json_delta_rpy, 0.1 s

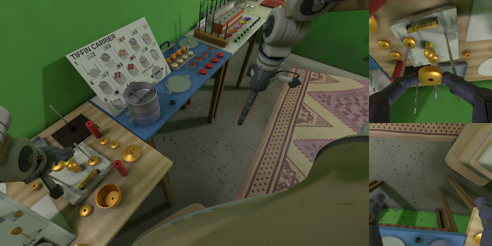R 300 -386 229, 0 1 -100, -49 87 1, 126, tips 0 -74 146, 0 74 147. L 406 185 189, 45 13 -88, -30 95 -1, 29, tips 0 23 145, 0 -22 145. Base. Camera 85 -37 623, 52 -28 -81, -48 -88 0

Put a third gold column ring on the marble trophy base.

{"left": {"position": {"x": 1.4, "y": 11.0, "z": 4.4}, "rotation": {"roll": -0.1, "pitch": 0.2, "yaw": 3.1}, "grip": 0.11}}
